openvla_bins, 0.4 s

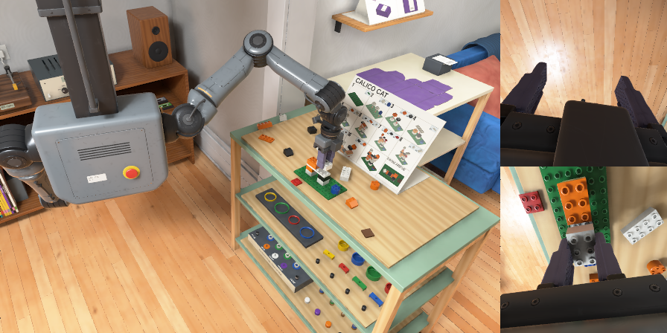R 270 -15 1419, -2 78 63, 81 -35 47, 30. L -767 10 1803, -3 78 62, 95 -17 26, 94. Base. Camera 1755, 2 -78 -62

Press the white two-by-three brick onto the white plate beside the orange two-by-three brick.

128 134 132 128 128 128 52 128 128 128 128 128 128 255 128 128 128
